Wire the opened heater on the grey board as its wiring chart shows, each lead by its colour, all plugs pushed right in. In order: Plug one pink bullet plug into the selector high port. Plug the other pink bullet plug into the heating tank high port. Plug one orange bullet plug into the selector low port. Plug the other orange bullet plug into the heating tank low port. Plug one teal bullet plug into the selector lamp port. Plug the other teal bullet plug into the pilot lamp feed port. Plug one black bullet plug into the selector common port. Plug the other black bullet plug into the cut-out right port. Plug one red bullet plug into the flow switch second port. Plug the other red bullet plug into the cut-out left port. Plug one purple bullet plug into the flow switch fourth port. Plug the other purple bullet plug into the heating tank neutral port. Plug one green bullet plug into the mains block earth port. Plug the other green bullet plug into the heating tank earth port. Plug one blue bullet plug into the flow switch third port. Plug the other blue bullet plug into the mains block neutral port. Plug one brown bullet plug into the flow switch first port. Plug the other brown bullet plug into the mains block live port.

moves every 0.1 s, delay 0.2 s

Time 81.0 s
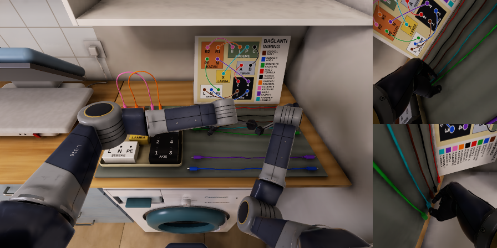C548 R610632364573568500501500600004t516533624i516560625m506544573r490540566l478539559e548627275 L524632357482598504479500402012t515472625i515435625m507456574r490460566l479461560e451576314 E500548

R499502499500500498500i500502500 L497501487500500497500
Rr500500501 L496501483499500498500
Ri500503500 L496501483499500498500
Rt501499500 L497501484499500498500
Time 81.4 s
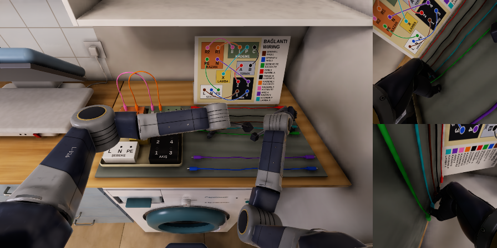C548 R610635364579561500501500600005t514532625i516560625m506544574r491540566l478539559e548629270 L524634354489599503479500402010t515471624i515434625m507456574r490460566l479461560e446578313 E500548

Ri499503501 L497500485
Ri499503501 L497493491500500502500t500502500i500502500
Ri499504502 L497485499501500505500t500501500e506486504
Ri499504501 L494483510502502508500i500501500
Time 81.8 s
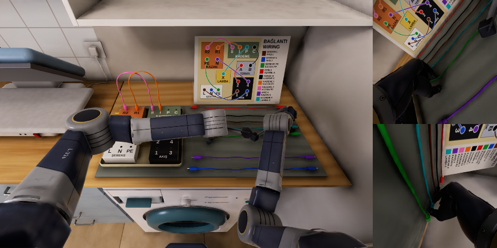C548 R610635364579561500501500600006t514531625i516561625m506544575r490540566l478539559e548629270 L523634348491600502479500402011t515471625i515434626m507456574r490460566l479461560e443580313 E500548

L490488519502504511500
Rt501500500i499504501 L487492524503504512500i500499500
L487493524503504512500
Ri499504501 L488494521503504510500
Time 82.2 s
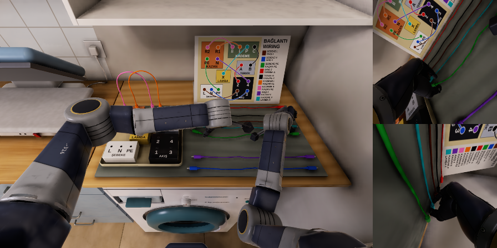C548 R610634364579561500501500600007t515531625i515561625m506544574r490540566l478539559e548629271 L519627354478597505475500403012t515472625i515435626m507456574r490460566l479461560e445573314 E500548

L491496517503503507500
L495498509502501504500
Rt502500499i500504500
L499499499
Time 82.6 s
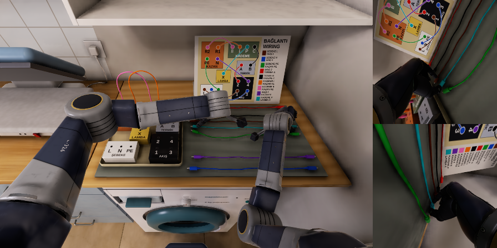C548 R610634364579561500501500600007t515531625i515562626m506544574r490540566l478539559e548629271 L514625363466593510471500404012t515472625i515434626m507456574r490460566l479461560e447570315 E500548

L499499499500500500500
Rt501500500i500501500
Rt501506499i501494499m500500499r500501499
Rt501514497i502486496m500500497r500500497l501500498
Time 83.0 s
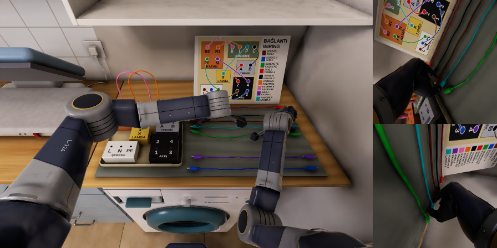C548 R610634364579561500501500600008t515531624i515563625m506544575r490540566l478539559e548629271 L514625363464593511471500404012t515472625i515434626m507456574r490460566l479461560e447570315 E500548

Rt503522492i504478491
Rt502521492i504478490m500500497r500500497l501501497
Ri504477490m500500497r500500497 L501499498
R499498497m500500497r500500497l501500498 L507496497e506496500
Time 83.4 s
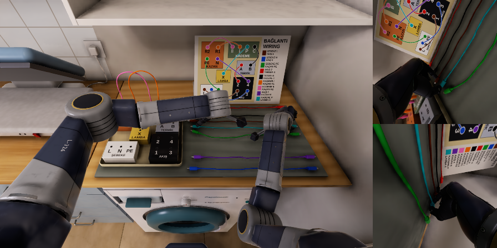C548 R610634364579561500500500600000t515537623i516559624m506544572r490540564l479539557e548629270 L514625363464593511471500404012t515472625i515434626m507456574r490460566l479461560e447570315 E500548

R499496495500500502500m500500497r500500497l500500498 L513492495e512494500
R498495489500502506500t503519492m500500497r500500497l500500498 L513493495e513496500
R498493481501504510500t504517494i500481492m500500497l500500498 L511496495
R497492476502505512500t505510497i498489496m500500497r500501497l500501498 L507503497
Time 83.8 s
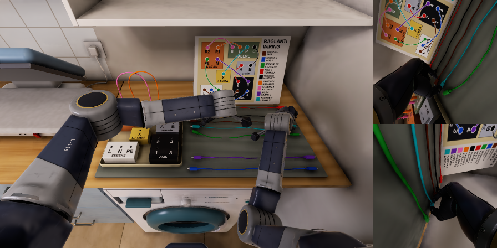C548 R610634363578563500501499600000t514537623i520558625m506544568r490540560l479540555e548629270 L518623362464593511471500404012t515472625i515434626m507456574r490460566l479461560e450569315 E500548

R497492472502505514500t505508498i498490497m500500497l500501498 L503507498
R498492471502505516500t505507498i501492497m500500497l500501498 L500506498
R499490470501506516500t503511496i502489496m500501498r500501499
R499489470501506515500t501514495i502487495l500501499 L500500499
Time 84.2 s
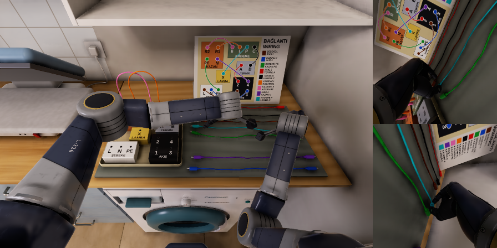C548 R608631352564577497508497600001t516535623i516558625m507544565r490541557l478541552e547630268 L520625361464593511471500404012t515472625i515434626m507456574r490460566l479461560e453569315 E500548

R499489470502506515500t500516494i502485494r499501499
R499489470502506515500t501518493i503482493r499501499
R499488471501506515500t502520492i504480491r499501499
R500490475501505514500t502521491i504479490r500501499
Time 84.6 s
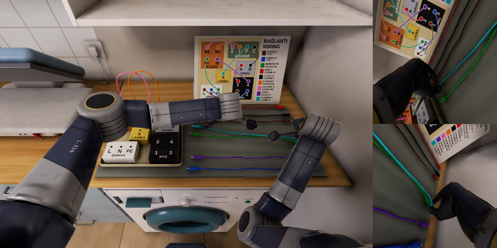C548 R607627339543590495518498598001t517536623i516558625m507545563r490542556l478542551e548630269 L521625361464593511471500404012t515472625i515434626m507456574r490460566l479461560e454569314 E500548

R500493481501504511500t502522491i503478490e500495511
R499496490500502506500t502518493i499481492
Rt503511497i499488496m500500499r500501500
Rt503508498i500491497
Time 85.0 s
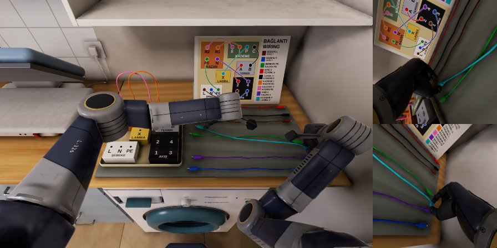C548 R607624330527596494524499597000t515537623i519558625m507545563r490542556l478542551e549628272 L521625361464593511471500404012t515472625i515434626m507456574r490460566l479461560e453570315 E500548

R500499499
Rt502509497
hold
hold
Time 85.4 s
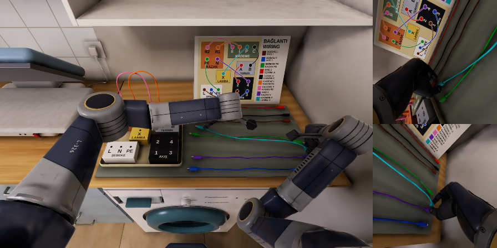C548 R606624329525597494524500597001t517535624i516558625m507545562r490543556l478542551e549628273 L521625361464593511471500404012t515472625i515434626m507456574r490460566l479461560e454570314 E500548

hold
hold
hold
L497502500502502504500
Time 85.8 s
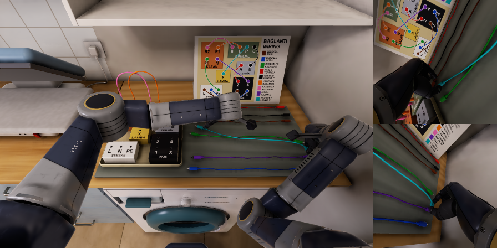C548 R607624329525597494524500597001t517535624i516558625m507545562r490543556l478542551e549628273 L521625361464593511471500404012t515472625i515434626m507456574r490460566l479461560e454570315 E500548

L496505500503504509500
Rt500509497 L496507500504505512500
L495508501505505513500
L496509500505504514500
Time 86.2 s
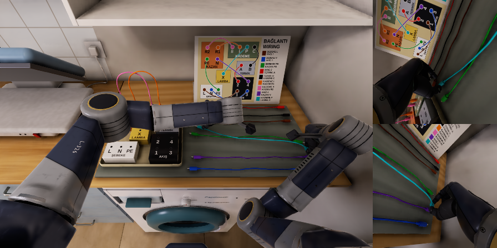C548 R607624329525597494524500597001t517535624i516558625m507545562r490543556l478542551e549628273 L519627362457589515467500406012t515472625i515434626m507456574r490460566l479461560e455569314 E500548

L497510499506503514500e521499497
L499511499506502514500e522503495
L500510499506501514500e524508493
L500510498505500513500e522509492
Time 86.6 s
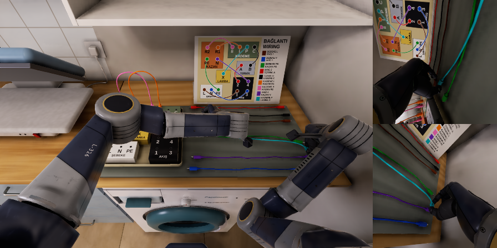C548 R607624329525597494524500597001t516535624i516558625m507545562r490543556l478542551e549628273 L518631363440576525461500408012t515472625i515434626m507456574r490460566l479461560e462570313 E500548

L500508498505500510500e519508493
L500504498503500505500e511504496
L499501499
L499500499500500500500
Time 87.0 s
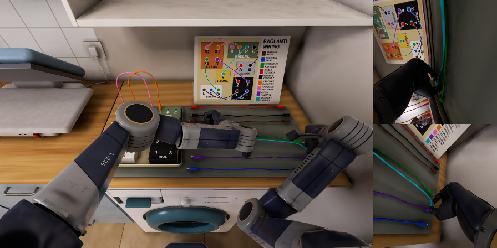C548 R606624329525597494524500597001t516535624i516558625m507545562r490543556l478542551e548628273 L517635363428562531461500408012t515472625i515434626m507456574r490460566l479461560e471573310 E500548

Lt501499500
hold
hold
L499501499
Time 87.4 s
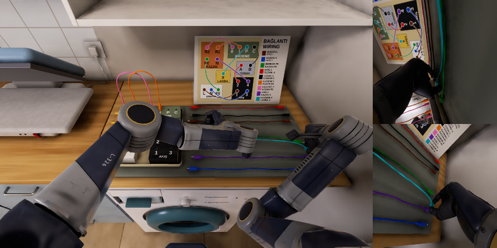C548 R606624329525597494524500597001t516535624i516558625m507545562r490543556l478542551e549628273 L518634363427561531461500408012t515472625i515434626m507456574r490460566l479461560e472573310 E500548

Li500501500
Rt499510497
hold
hold
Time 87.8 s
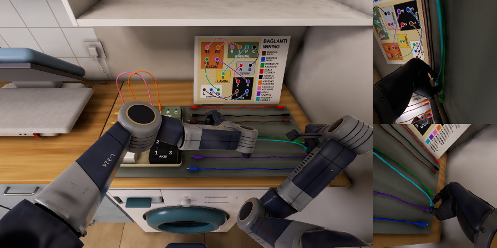C548 R606624330525597494524500597001t516535624i516558625m507545562r490543556l478542551e549628274 L518635363427561531461500408012t514472625i515434626m507456574r490460566l479461560e472573310 E500548

hold
L498501499i500501499
Lt502498499
Lt501494500i500506500
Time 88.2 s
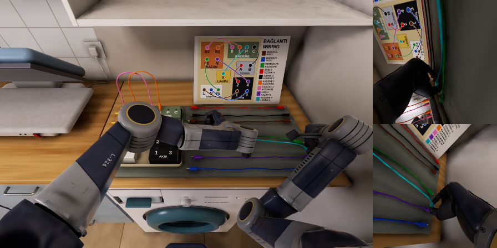C548 R606624330525597494524500597001t515536624i516558625m507545562r490543556l478542551e549628274 L518635363427561531461500408012t514472625i515435626m507456574r490460566l479461560e472573310 E500548

Li500504500
hold
Lt501494500i501507500
Lt501494500
Lt501494500i501507500
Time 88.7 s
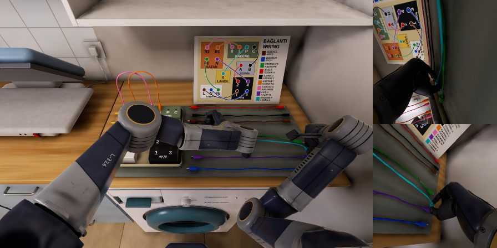C548 R606624330525597494524500597001t515536624i516558625m507545562r490543556l478542551e548628274 L518634363427561531461500408007t514468625i515436626m507456574r490460566l479461560e472573310 E500548

Lt500494500i501510499
Rt502510497 Lt500497499
Lt502488495i503517494m500500498r500500499l500500499
Lt503478491i505525489m500500497r500500497l500500497
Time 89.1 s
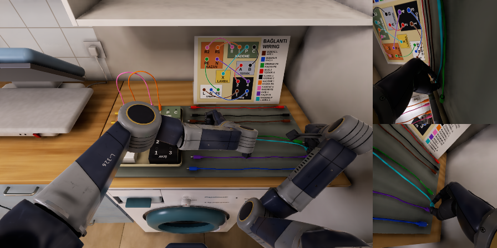C548 R606624330525597494524500597001t515536624i516558625m507545562r490543556l478542551e548628273 L518634363427561531461501408002t515464625i515438627m507456574r490460566l479461560e472573310 E500548

R497499500 L498501498t504473488i506530486m500500497l501500497
R492498503500499502500 L498497498499499499500m500500497r500500497
R487497506500498504500 L498493498499499496500m500500497r500500497l501499497
R484496511500497506500 L498490499500497491500t503479492i505525490m500500497
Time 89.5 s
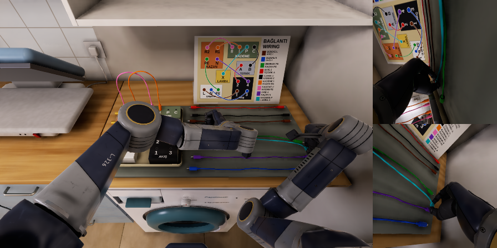C548 R606624330525597494524500597001t515536624i516558625m507545562r490543556l478542551e548628273 L518634363427561531461501408000t515462624i515441627m507456572r490460563l479461557e472573310 E500548

R482495515500496507500 L498490499500495487500t502486496i503518494m500500497r500500497
R481493519500495508500 L497490499500494484500t502488496i503516495m500500497r500500497l500500498
R481492522500495509500 L497491499499493483500m500500497l500500498e480496505
R482491525500494510500 L497491499499493482500t502486495i503515495m500500497r500499498l500500498e481495505
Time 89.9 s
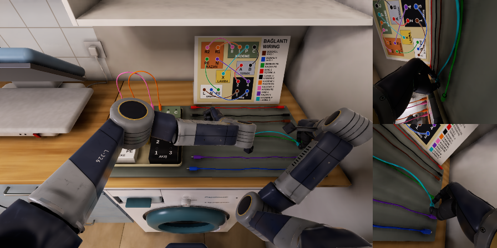C548 R600623335517598494520502598001t515536624i516558625m507545562r490543556l478542551e548626278 L518632362434570527466504406000t515463625i515441627m507456568r490460560l479460555e468572312 E500548

R484491526500494510500 L497491498500494482500m500500497l500499498
R485492525500494510500 L497490498500494483500
R485492525500494511500 L497489498499493483500m500499498r499499499
R486493524500494511500 L497489497499493482500
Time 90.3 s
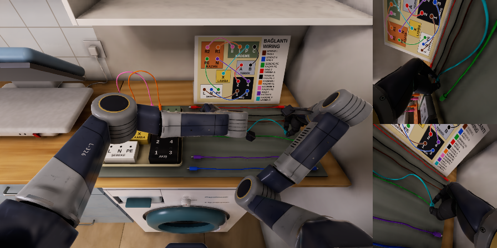C548 R592620344505600495512505599001t515536624i516558625m507545562r490543556l478542551e548619287 L517629362451584521476511403000t515463625i517441627m507456565r491460558l479460552e458570314 E500548

R487493523500494510500 L496489497500494482500r499499499l500499499
R486493521500494510500 L496488497500494483500
R486494520500494511500 L497488497500494483500e480503499
R487495518500494511500 L497489497499494483500r500498499
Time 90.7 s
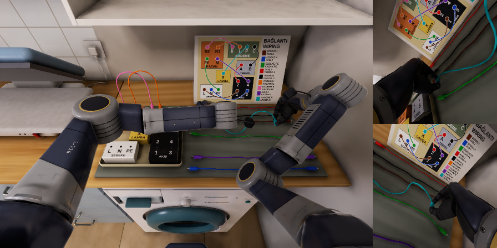C548 R586617356489599493501507600001t515536624i516558625m507545562r490543556l478542551e549611296 L517624361474595517489514402000t515463625i517441627m507455563r490459557l479459551e448572314 E500548

R487495516500494510500 L497489497499493483500
R487495515500494510500 L497488496500493482500
R487495513500494510500 L496488496500494482500
R487495511500494510500 L496488497499494483500e481509495
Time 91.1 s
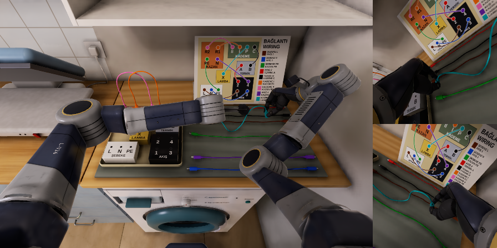C548 R579615366471595490489507599001t515536624i516558625m507545562r490543556l478542551e551604301 L517619360501599515505515401000t515463625i517441627m507455563r490457556l478458551e440574313 E500548

R487494509500494511500 L497489496499494483500e482510494
R487494506500494511500 L498490496500493482500e484513493
R488494504500494510500 L498490496500493482500t503486495
R489494503500495509500 L497491496500494483500
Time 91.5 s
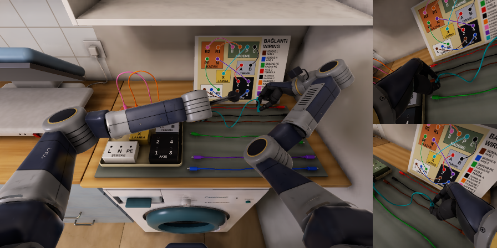C548 R573612371457589486478505597001t515536624i516558625m507545562r490543556l478542551e554598305 L517614359527595515518511402000t515463625i517441627m507455563r490457556l478458550e431579311 E500548

R489494502500495509500 L498493496500494483500
R489494502500496508500 L498494496499495485500
R491494501500497506500 L498494497499496488500
R495496499500498503500 L499496498
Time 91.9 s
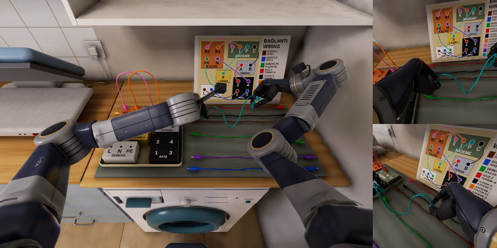C548 R568610373447583482470502595001t515536624i516558625m507545562r490543556l478542551e556594307 L517610358547586519529505404000t515463625i517441627m507455563r490457556l478458550e425587307 E500548

hold
R500499499 L500499499501500500500
L500500499
hold
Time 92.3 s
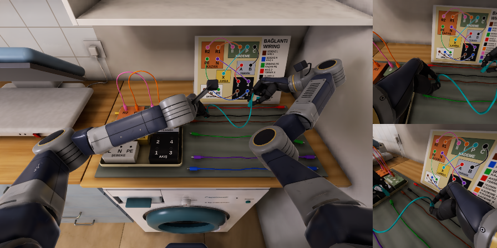C548 R565608374442579479466500594001t515536624i516558625m507545562r490543556l478542551e556592308 L518608357558579520534499406000t515463625i517441627m507455563r490457556l478458550e423590305 E500548

hold
hold
hold
hold
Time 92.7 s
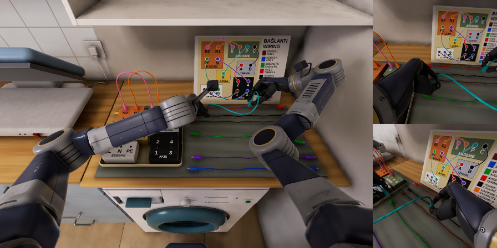C548 R565608374442579479466500594001t515536624i516558625m507545562r490543556l478542551e556592308 L518608357558579521534500406000t515463625i517441627m507455563r490457556l478458550e423590305 E500548

Lt504486496
hold
hold
hold
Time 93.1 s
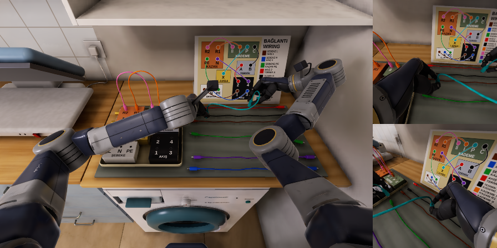C548 R565608374442579479466500594001t515536624i516558625m507545562r490543556l478542551e556592308 L518608357558579521534500406000t516463625i517441627m507455563r490457556l478458550e423590305 E500548

hold
hold
hold
hold
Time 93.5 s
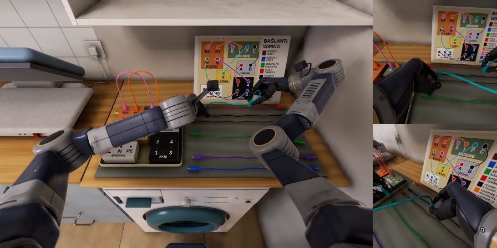C548 R565608374442579479466500594001t515536624i516558625m507545562r490543556l478542551e556592308 L518608357558579521534500406000t517464625i517441627m507455563r490457556l478458550e423590305 E500548

hold
hold
R490501503t502510497i501492498 L491500498e491498497
R479502507t502509497i501493498 L481500497t501487496i501513495e483500493
R466503510t502508498i501494498e480500500 L470501497t501488496e476504487
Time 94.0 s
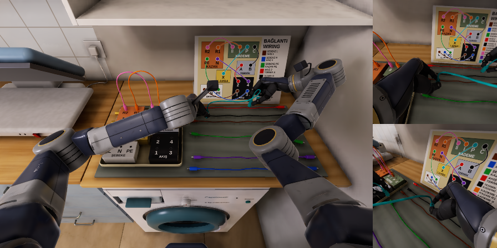C548 R565608374442579479466500594001t515536624i516558625m507545562r490543556l478542551e556592308 L518608357558579521534500406000t517464625i517441627m507455563r490457556l478458550e423590305 E500548

R457504513t501507498 L463503496501500501500i501512496e470506482
R452505512t501506498 L458504496e467505477
R450505509 L457505495501500501500t501489496i501511496e466506473
R449504504m500500501 L457504495501500502500e468505471
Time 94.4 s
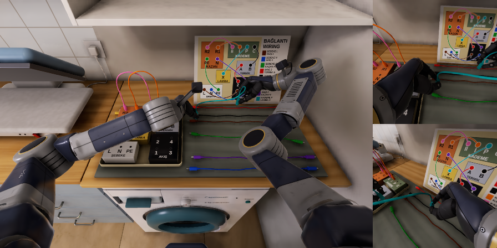C548 R554609378442579479466500594001t516536624i516559625m507545562r490543556l478542551e548593307 L508609356557579521534501406001t517464625i516441626m507455563r490457556l478458550e412592299 E500548

R449503500501500500500i501494498 L456505495501500502500l500500501e469504468
R450501498 L456504495501500501500i502511497e470502465
R449500496 L456503495501500501500t500489497e474501465
R449499495501501500500t501506498 L457502495501500502500m500500501e476499465
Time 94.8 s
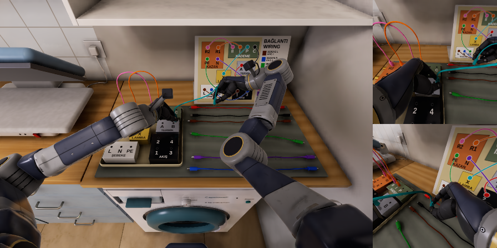C548 R529612382442579479466500594001t516536623i516559625m507545563r490543556l478542551e535596304 L486612355556580523534503406001t517464625i516441626m507455563r490457556l478458551e398594286 E500548

R450498495 L459502495e478496466
R450498497501500500500 L462501495e482495468
R451499499 L466502496500500501500e486496471
R456501502 L475503497e491497479
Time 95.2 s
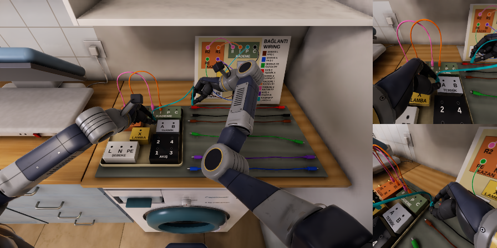C548 R509612381442579480467499594001t516536623i516559625m507545563r490543556l478542551e523598298 L469613353554581524534505406001t516464625i516441627m507455563r490457556l478458551e387594270 E500548

R463505504 L485505498e494499486
R476509504i501493498 L492506498
R488510502t501508498i501491498 L497506499
R497507500t501506498i501493498 L500504499
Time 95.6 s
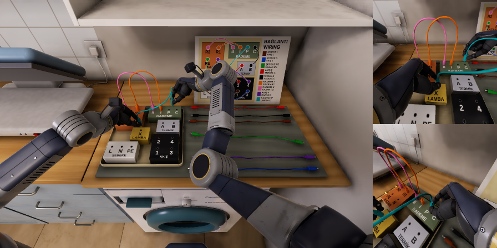C548 R486613382443580480466499594001t516536623i516559625m507545563r490543556l478542551e517597295 L455615352554581524534506406001t516463625i516441627m507455564r490457556l478458551e383593259 E500548

R500502499i501494498
hold
hold
Rr500500501 Lt500490497r500501501
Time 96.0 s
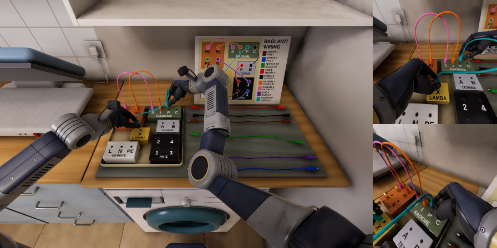C548 R482616383442579481466499594001t516536623i516559625m507545563r490543556l478542551e516597294 L454617352554581524534506406001t516463625i516441627m507455564r490457556l478458551e382594258 E500548

hold
R503499499500500499500
R504499499 L503499499
hold
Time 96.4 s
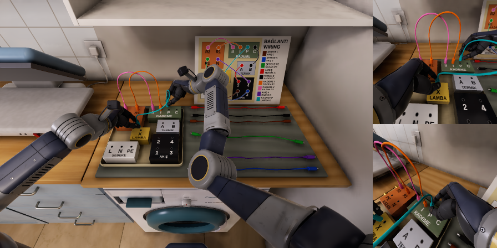C548 R482616383442579481466499594001t516536623i516559625m507545563r490543557l478542551e516597294 L454617352554581524534506406001t516463625i516441627m507455564r490457557l478458551e383594258 E500548

hold
hold
hold
hold
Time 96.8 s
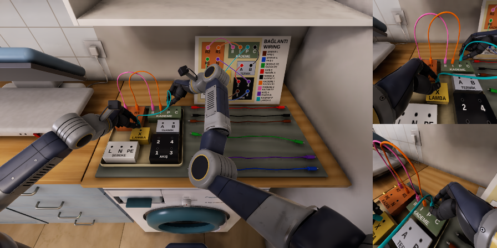C548 R483616383443580481466499594001t516536623i516559625m507545563r490543557l478542551e516597295 L454617352554581524534506406001t516463625i516441627m507455564r490457557l478458551e383594258 E500548

R501501497503500501500 L501501499500500499500
R501502497505500501500 L501503499500500498500
R501504497 L501504498
R501505498 L502505498
R501506499 L502505499
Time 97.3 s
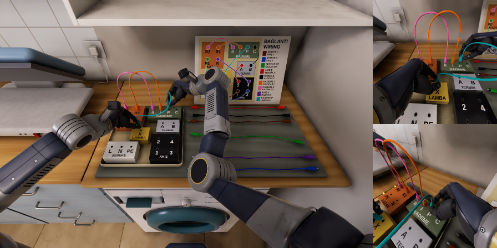C548 R483617383443580484466495594001t516536623i516559625m507545563r490543557l478542551e516599293 L454617352555580524534505406001t516463625i516441627m507455564r490457557l478458551e383594257 E500548

R502506499t500505498 L501505499
R502505499 L500505499
R501505498t500506498i501493498 L500505499t501488496i502513495
Rt500508498i501492498r500500499 Lt500486496i502515495m500500499r500499499
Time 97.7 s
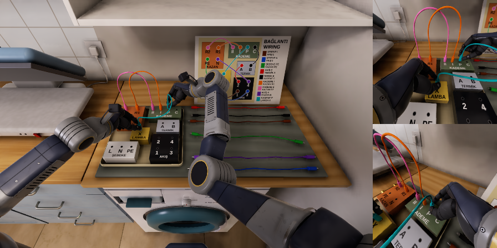C548 R483619383442580484466494594001t516536623i516559625m507545563r490543557l478542551e516600292 L455620352555580524534505406001t516463625i516441627m507455564r490457557l478458551e384596257 E500548

Rt500510498i501490497 Lt500485495i502517494
Rt501511497i502488496 Lt500483494i502518494
Rt500512496i502486495 Lt500482493i503520493
Rt501514495i503485494 Lt501481493i504521492
